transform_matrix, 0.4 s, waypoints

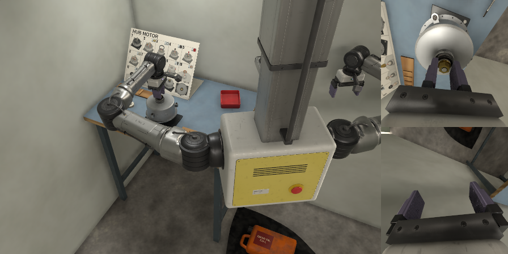R 401 -433 1022, 0 0 -100, 0 100 0, 94. L 564 365 968, 0 0 -100, -90 43 0, 27. Base. Camera -668 272 1922, 72 -3 -69, -8 -100 -4
right matrix: -1.000 0.000 0.001 0.401 0.000 1.000 -0.001 -0.433 -0.001 -0.001 -1.000 1.022; gripper: 0.094
left matrix: -0.425 -0.905 -0.003 0.564 -0.905 0.425 0.003 0.365 -0.002 0.004 -1.000 0.968; gripper: 0.027
base: 0.000 0.000 0.000

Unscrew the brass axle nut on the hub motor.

right matrix: -1.000 0.000 0.000 0.400 0.000 1.000 -0.001 -0.434 0.000 -0.001 -1.000 1.022
left matrix: -0.986 -0.166 0.001 0.564 -0.166 0.986 0.004 0.365 -0.002 0.003 -1.000 0.968
